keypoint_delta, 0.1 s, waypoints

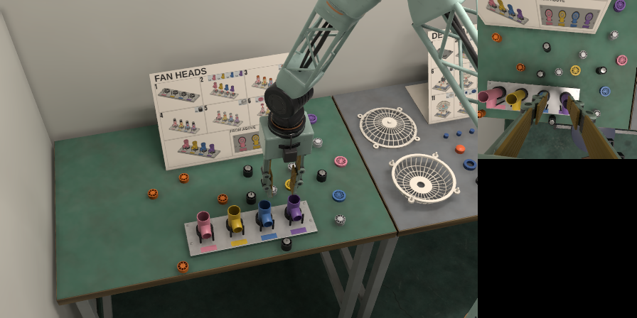R 101 1214 963, 0 100 1, 99 0 17, 54. Base. Camera 2144, -1 75 66, 100 1 0

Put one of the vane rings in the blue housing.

R442503517500500499500500499 B500500500
